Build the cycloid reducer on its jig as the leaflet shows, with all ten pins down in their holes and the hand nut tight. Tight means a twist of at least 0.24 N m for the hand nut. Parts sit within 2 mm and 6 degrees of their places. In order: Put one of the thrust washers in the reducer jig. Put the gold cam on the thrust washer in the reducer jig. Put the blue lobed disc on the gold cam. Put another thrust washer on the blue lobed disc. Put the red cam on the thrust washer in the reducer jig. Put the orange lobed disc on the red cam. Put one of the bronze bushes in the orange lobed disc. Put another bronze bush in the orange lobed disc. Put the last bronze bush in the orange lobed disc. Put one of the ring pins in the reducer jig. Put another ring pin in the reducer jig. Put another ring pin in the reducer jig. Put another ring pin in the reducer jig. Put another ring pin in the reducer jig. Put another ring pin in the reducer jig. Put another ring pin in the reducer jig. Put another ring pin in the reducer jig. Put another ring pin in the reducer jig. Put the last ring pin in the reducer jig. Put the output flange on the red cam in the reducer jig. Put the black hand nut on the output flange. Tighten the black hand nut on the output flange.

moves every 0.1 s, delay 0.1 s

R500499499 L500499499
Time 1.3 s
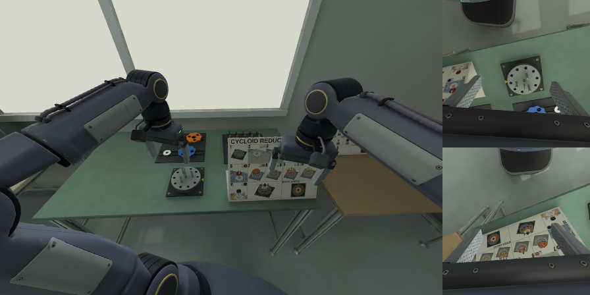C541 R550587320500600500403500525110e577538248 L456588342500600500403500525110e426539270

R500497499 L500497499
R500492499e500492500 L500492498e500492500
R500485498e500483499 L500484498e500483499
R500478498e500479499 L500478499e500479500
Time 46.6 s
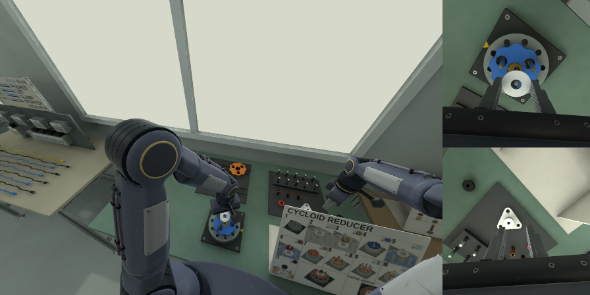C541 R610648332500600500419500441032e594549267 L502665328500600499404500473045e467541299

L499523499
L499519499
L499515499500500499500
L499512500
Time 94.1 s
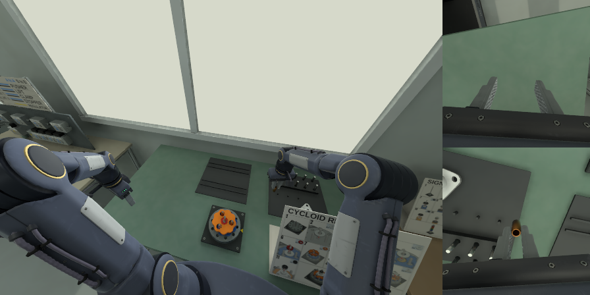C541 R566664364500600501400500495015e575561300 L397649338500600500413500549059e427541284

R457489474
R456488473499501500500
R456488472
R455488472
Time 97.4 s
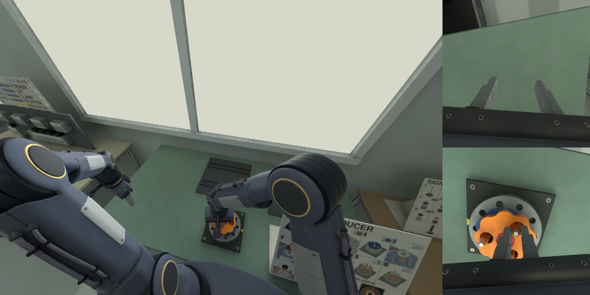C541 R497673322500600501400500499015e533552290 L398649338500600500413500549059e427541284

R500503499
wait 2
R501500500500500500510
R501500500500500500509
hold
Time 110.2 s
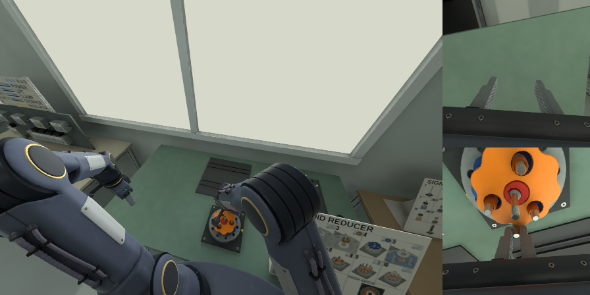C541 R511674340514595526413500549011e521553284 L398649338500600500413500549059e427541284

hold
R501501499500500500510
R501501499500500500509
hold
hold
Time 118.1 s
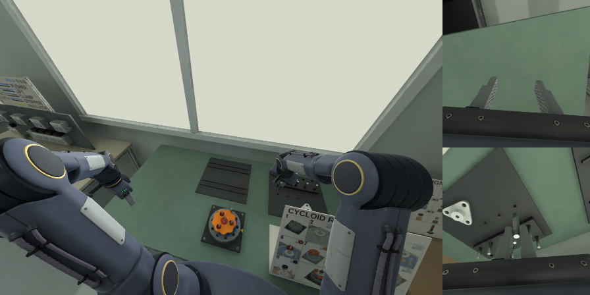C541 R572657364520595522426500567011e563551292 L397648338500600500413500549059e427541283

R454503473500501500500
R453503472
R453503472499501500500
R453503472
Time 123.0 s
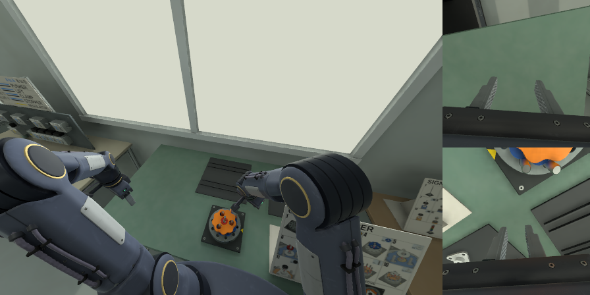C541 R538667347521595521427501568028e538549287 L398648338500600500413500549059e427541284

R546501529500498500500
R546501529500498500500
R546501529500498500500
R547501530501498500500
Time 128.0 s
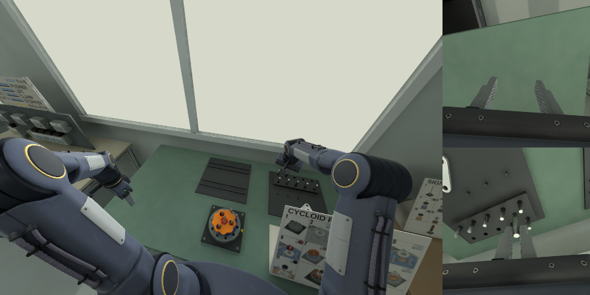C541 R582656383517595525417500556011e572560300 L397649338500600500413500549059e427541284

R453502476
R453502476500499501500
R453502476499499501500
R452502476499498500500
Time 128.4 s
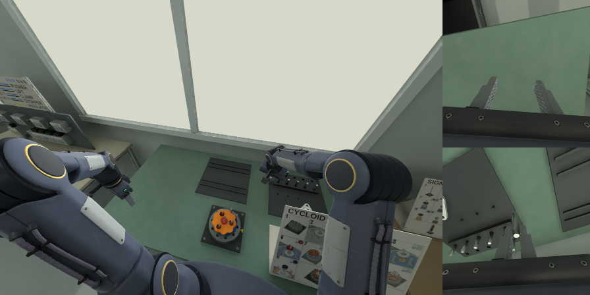C541 R560657372516595525416499555011e562554295 L397649338500600500413500549059e427541284

R451503475500498500500
R453503475
R453503475500499500500
R452502474500498500500
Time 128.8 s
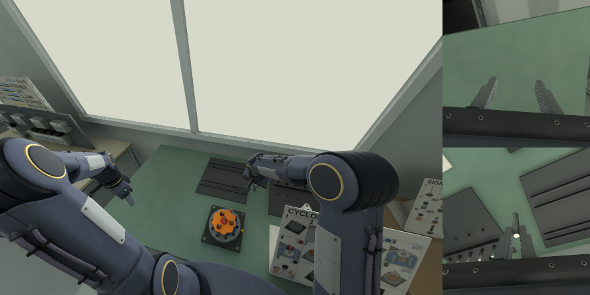C541 R540658362515595526415500553011e550550291 L397649338500600500413500549059e427541284

R452502474500498501500
R454503474
R455503475500498500500
R461502478
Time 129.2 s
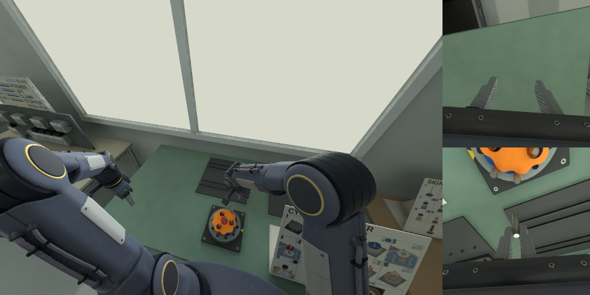C541 R519660351514596526414499551011e538549287 L397649338500600500413500549059e427541284

R467501480
R476500486
R485500491500499501500
R493500495
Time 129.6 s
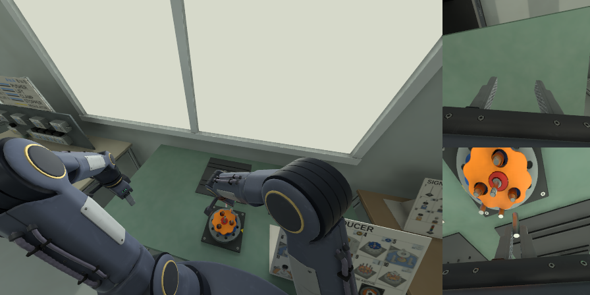C541 R504661344515595526413500550011e529549283 L398649338500600500413500549059e427541284

hold
hold
hold
R501504499
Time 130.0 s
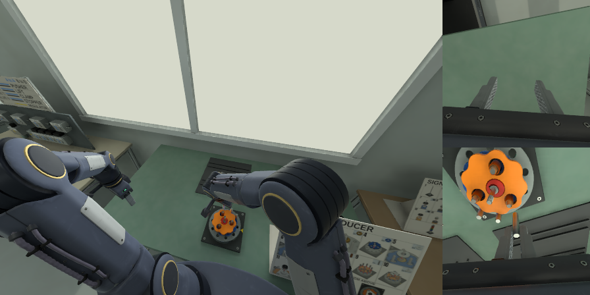C541 R502661343514596526413499549011e528549283 L398649338500600500413500549059e427541284

R501510499
R501513499
R501513499
R501514499
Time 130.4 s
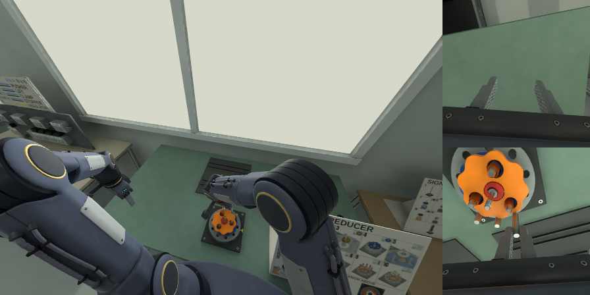C541 R502665343514596526413499549011e526551284 L398649338500600500413500549059e427541284

R501514499
R501514499
R501512499
R501509499
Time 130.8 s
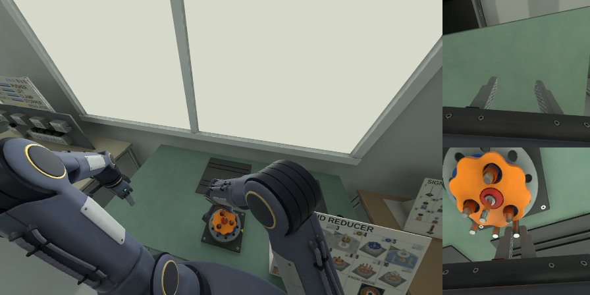C541 R502672343514596526413499549011e523554287 L398649338500600500413500549059e427541284

R501506499
hold
hold
R500501499500500500510
R500501499500500500509
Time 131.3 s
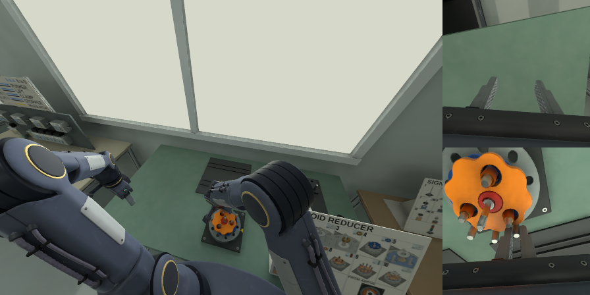C541 R502674343514596526413499549011e521556288 L398649338500600500413500549059e427541284

hold
hold
hold
hold
R501497498
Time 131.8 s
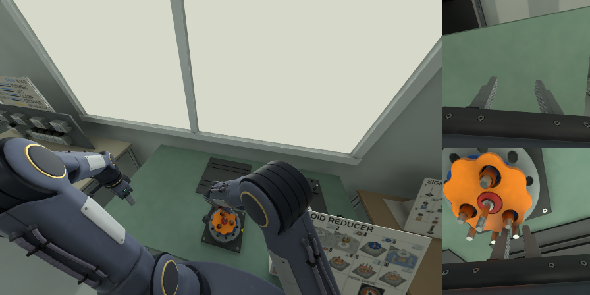C541 R502674343514596526413499549020e521556288 L398649338500600500413500549059e427541284

R501491498
R501484499
R504479501
R509478504500500500508
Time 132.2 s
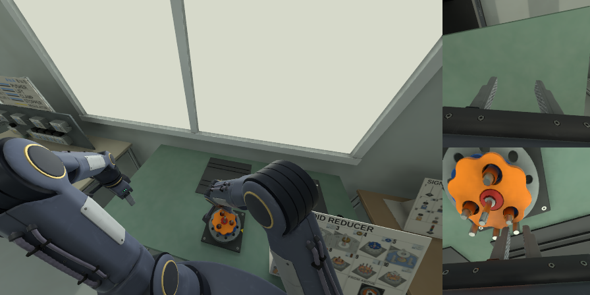C541 R502671343514596526413499549020e523554287 L398649338500600500413500549059e427541284

R517486508
R524494513
R533499518
R540501522500501500500
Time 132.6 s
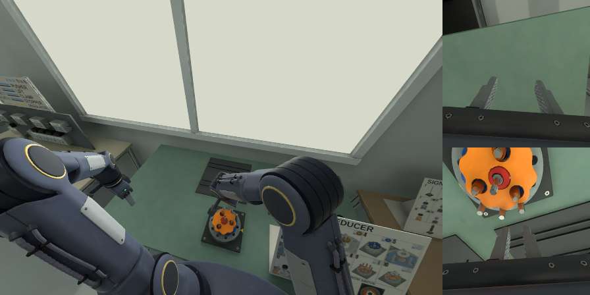C541 R509665347514596526413499549025e530551287 L398649338500600500413500549059e427541284

R545502524e529504517
R547503526
R548503526
R548502526501501500500
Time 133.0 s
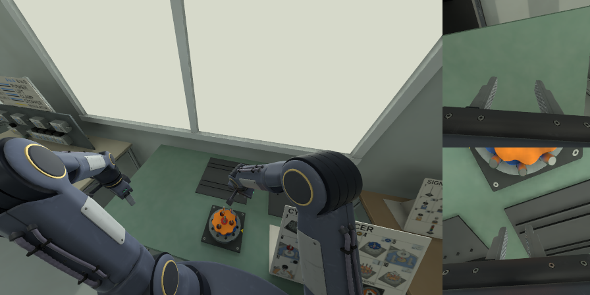C541 R530666359514596525413499550028e545554295 L397649338500600500413500549059e427541284

R548501526
R548502527
R547502527500501499500
R547502526
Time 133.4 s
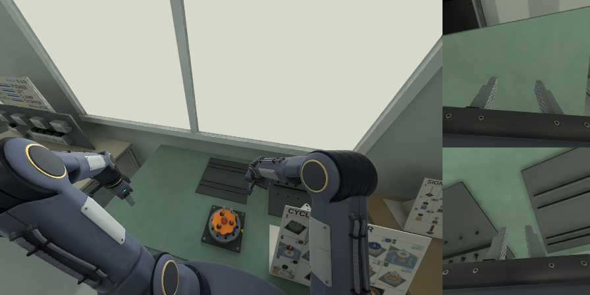C541 R548667370514596526414499550028e554557299 L397649338500600500413500549059e427541284

R548502526
R548502526
R547502526
R547502526500501500500
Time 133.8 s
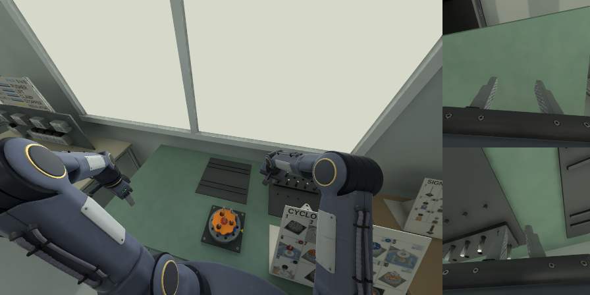C541 R568669382515596525414500551028e566564305 L397649338500600500413500549059e427541284

R547503526
R546502525
R542501523
R534501518501501500500
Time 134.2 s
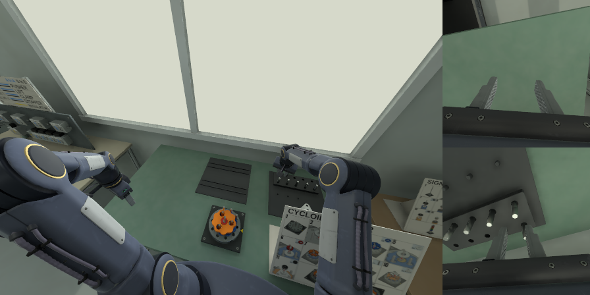C541 R589670393515596525415500552028e577576310 L397649338500600500413500549059e427541284

R525501513
R516500508
R508499504
hold
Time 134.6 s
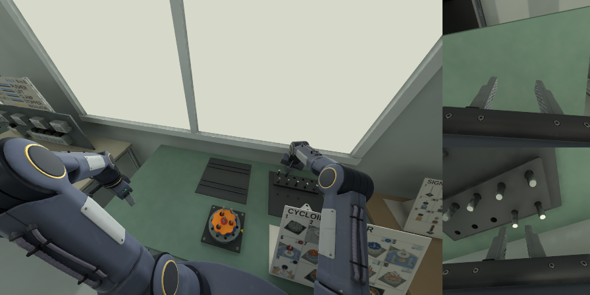C541 R600671400515596525415500553028e581584313 L397649338500600500413500549059e427541283

hold
hold
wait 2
R500504498
R499509498
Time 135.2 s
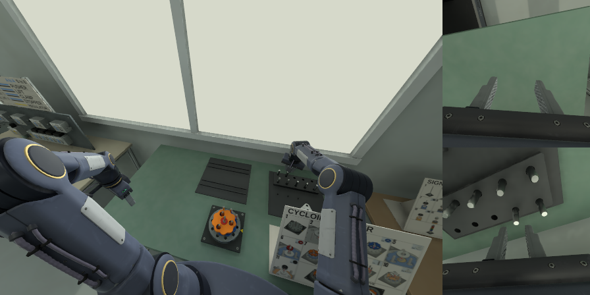C541 R601671400515596525415500553028e581585313 L397649338500600500413500549059e427541283

R500512498
R500511499
R501510499
R500509499
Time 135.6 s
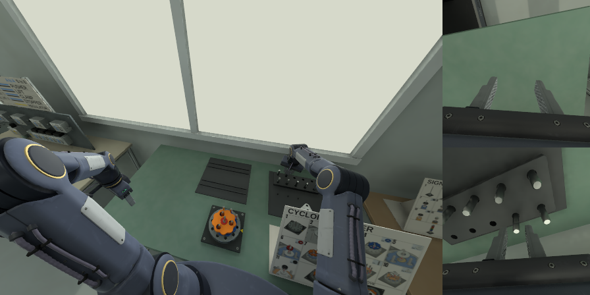C541 R600676400515596525415500553028e581587314 L397649338500600500413500549059e427541283

hold
hold
hold
R500499499500500500472
hold
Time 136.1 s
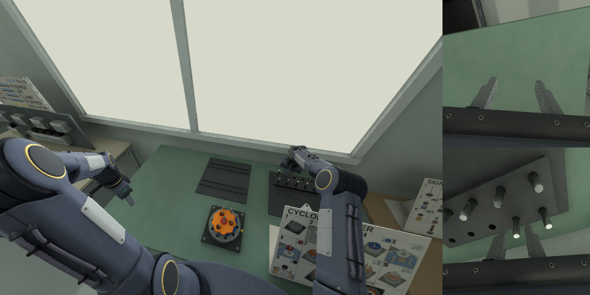C541 R600678400515596525415500553028e581588315 L397649338500600500413500549059e427541283

hold
hold
hold
hold
hold
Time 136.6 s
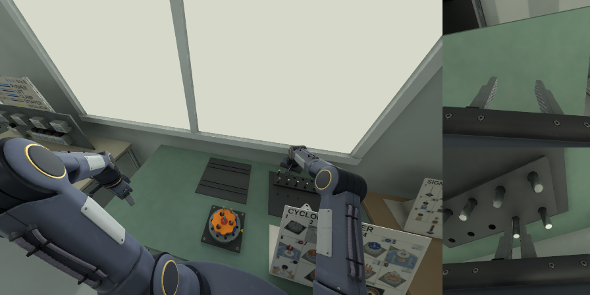C541 R600678400515596525415500553010e581588315 L397649338500600500413500549059e427541283

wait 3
R501492499
R500483499
R499472498
R496466495
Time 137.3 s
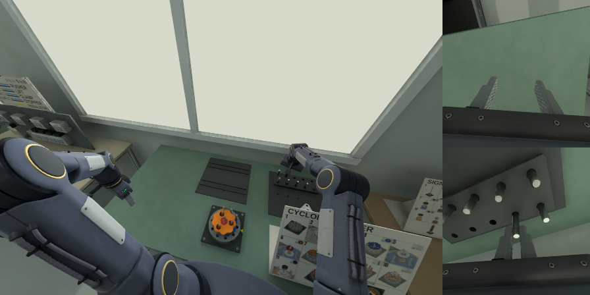C541 R600673400515596525415500553010e581586314 L397649338500600500413500549059e427541283

R490460489
R482461483500501500500
R473470475500502500500
R466482470500503500500e488467479
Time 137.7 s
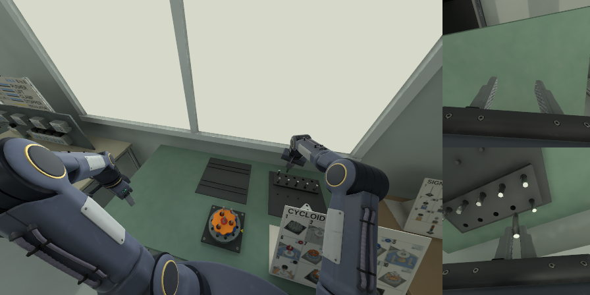C541 R594657395516595525416500554010e579574308 L397649338500600500413500549059e427541283

R462492467500503500500
R461497465
R461499465499502500500
R461500465499503500500
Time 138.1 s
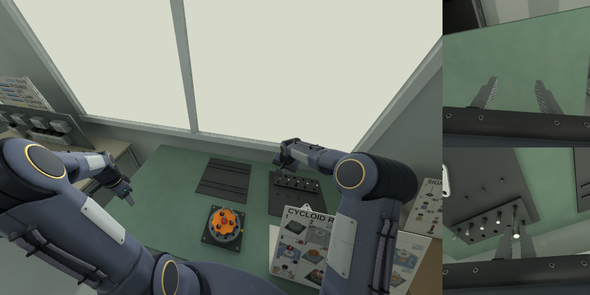C541 R578654381517595525417500556010e573560299 L397648338500600500413500549059e427541283

R461500465500503500500
R461500465500503500500
R460500464500503501500
R460500464499503501500
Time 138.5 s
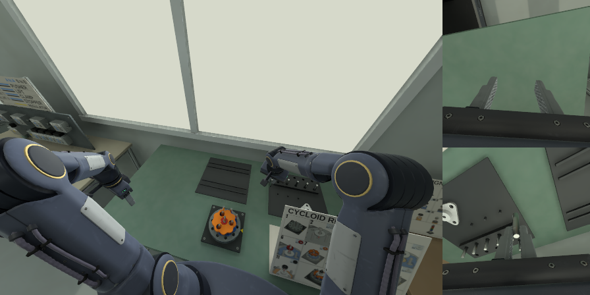C541 R560654366518595524420500560010e563551291 L397648338500600500413500549059e427541284

R461500465499503500500
R462500465500503500500
R461500463500503500500
R463499463
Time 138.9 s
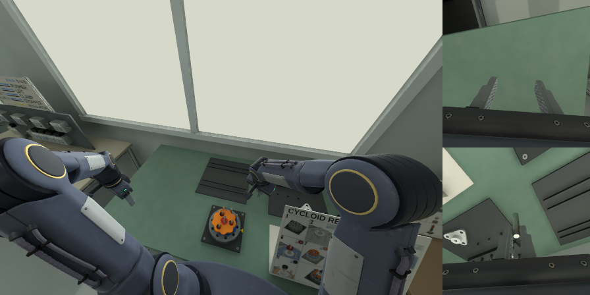C541 R541654349519595523423500564010e551545282 L397649338500600500413500549059e427541284

R463499462499502500500
R465500462500503501500
R466500459500503501500
R468500459500503500500e486494483
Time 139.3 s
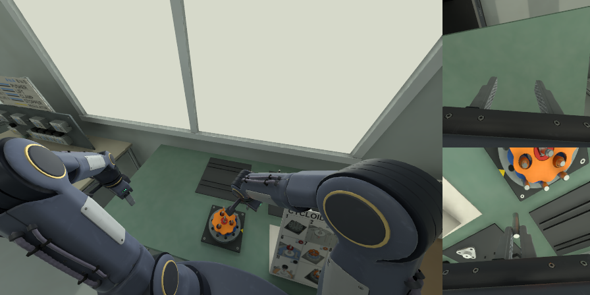C541 R527654335519595523426499567010e545542276 L397649338500600500413500549059e427541284

R472500463499503500500e488496486
R478501469
R483506475500501500500
R486512481500501500500
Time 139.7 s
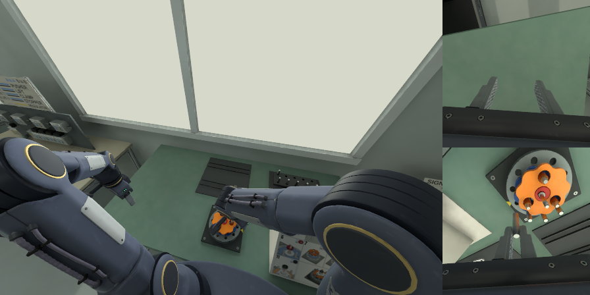C541 R516655320520596521428500569010e539540269 L398649338500600500413500549059e427541284

R492514489
R497512495
R501507498
hold
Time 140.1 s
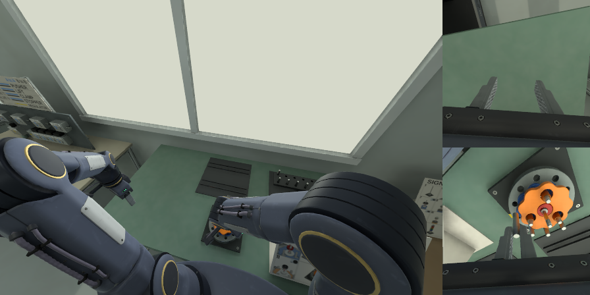C541 R513661316520596521428500570011e533541269 L398649338500600500413500549059e427541284

R501500499
hold
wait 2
R501504499
R501510499501501501500
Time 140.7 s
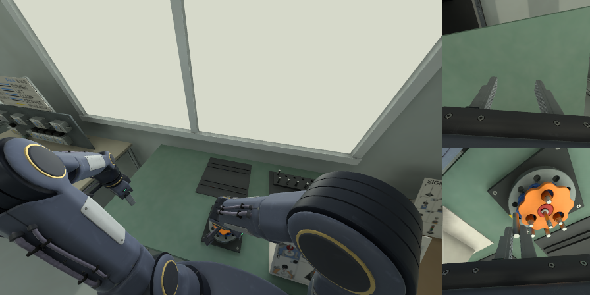C541 R513661316520596521428500570011e532542270 L398649338500600500413500549059e427541284

R501513499
R500513499500500500500
R500514499
R501514499
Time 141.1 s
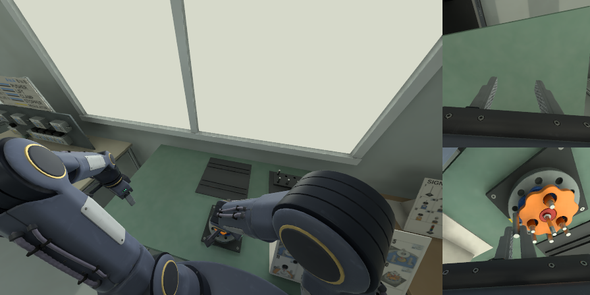C541 R513666316520596521429499570011e528544272 L398649338500600500413500549059e427541284

R501513499
R501512498
R500509499
R501507499
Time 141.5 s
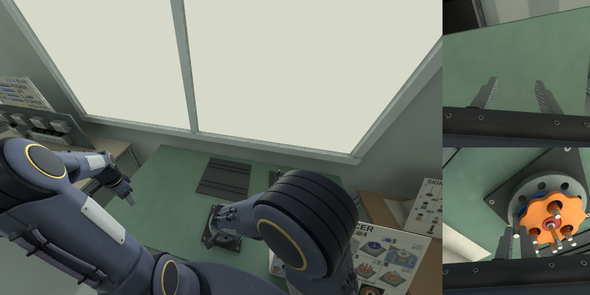C541 R513673316520596521429500570011e522548275 L398649338500600500413500549059e427541284

hold
hold
R501501499500500500510
R500501499500500500509
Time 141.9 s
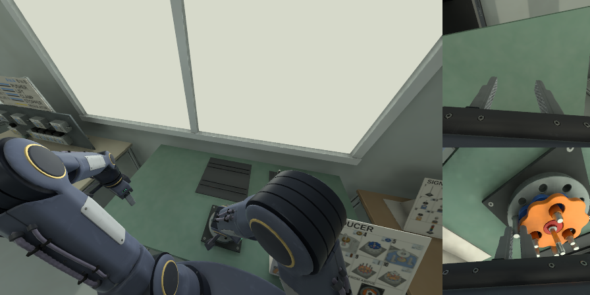C541 R513674316520596521429499570011e522548275 L398649338500600500413500549059e427541284

hold
hold
R501498499
R501492498
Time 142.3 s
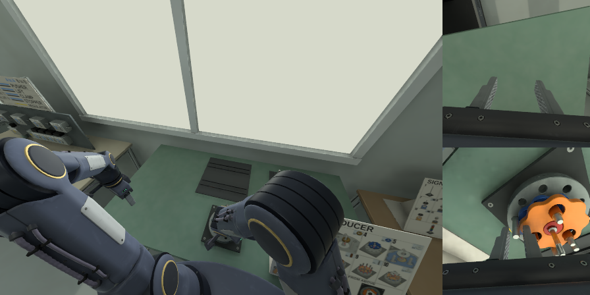C541 R513674316520596521429499570020e521548275 L398649338500600500413500549059e427541284

R501485498
R503480501
R505478504500500500508
R510484510
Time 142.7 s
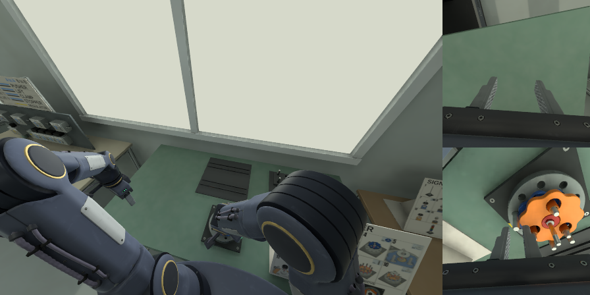C541 R513669317520596521429499570020e526545273 L398649338500600500413500549059e427541284

R516493517
R522498524
R527500529
R531502533500499500500
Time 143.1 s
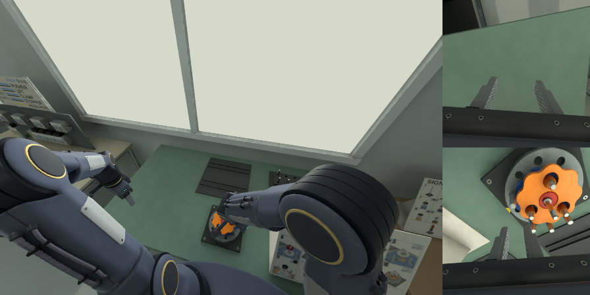C541 R519665324520596521429500570028e533544276 L398649338500600500413500549059e427541284

R533503536
R534502537e523509523
R535502538e525510523
R534502537
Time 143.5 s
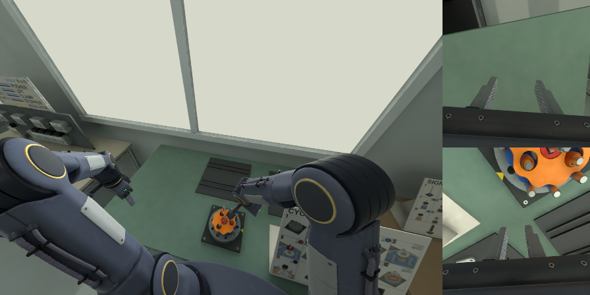C541 R533666340520596521428500570028e542547285 L398649338500600500413500549059e427541284

R534502538501499500500
R535502538
R535501537
R534501537
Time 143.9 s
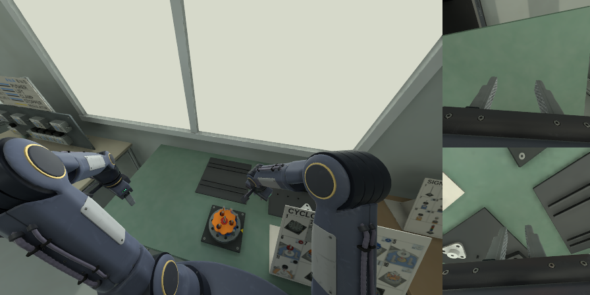C541 R550667359520596521428500569028e554554296 L397649338500600500413500549059e427541284

R533502537
R535502538500499500500
R535502538
R534502537
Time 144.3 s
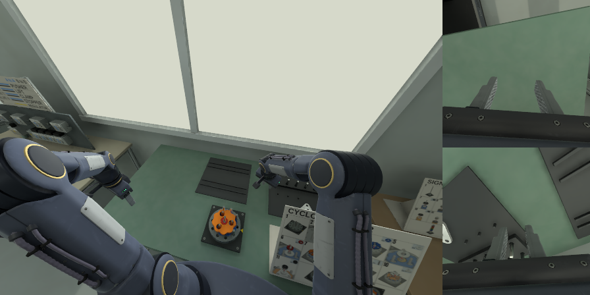C541 R562668373520596521427500568028e561561303 L397649338500600500413500549059e427541284

R533502537
R534501538501499499500
R533502536
R529502531
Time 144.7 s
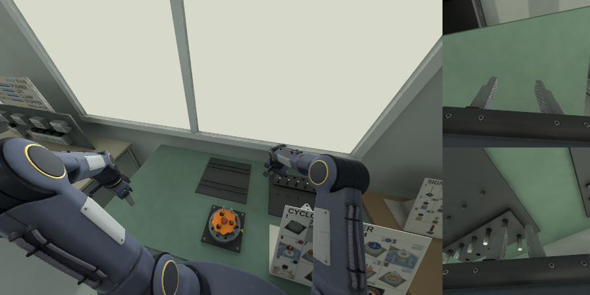C541 R577669390520596521427500568028e568573311 L397648338500600500413500549059e427541283

R524501525
R517500518
R511500511
R505499505
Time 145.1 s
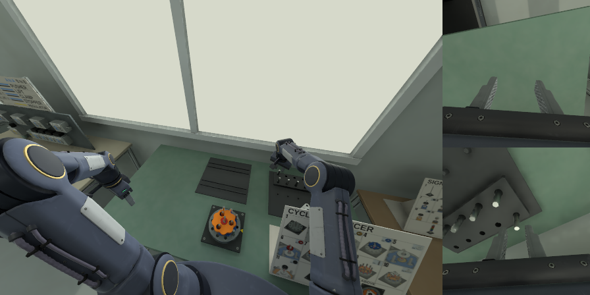C541 R587670402520596521426500568028e572585316 L397648338500600500413500549059e427541283

hold
hold
hold
hold
R501504498
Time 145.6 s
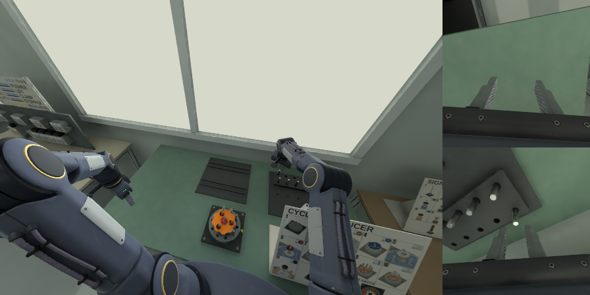C541 R588670403520595522426500568028e572587317 L397648338500600500413500549059e427541283

R501509498
R501512499500499501500
R501511499
R501510498
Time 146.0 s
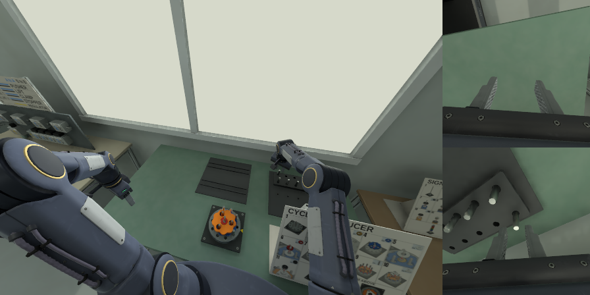C541 R588674403520596522426500567028e573588318 L397648338500600500413500549059e427541283

R500509498
hold
hold
hold
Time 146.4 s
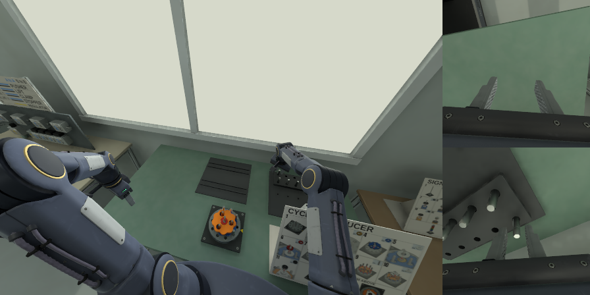C541 R588678403519596522426500567028e573590318 L397648338500600500413500549059e427541283

R501499499501500500472
hold
hold
hold
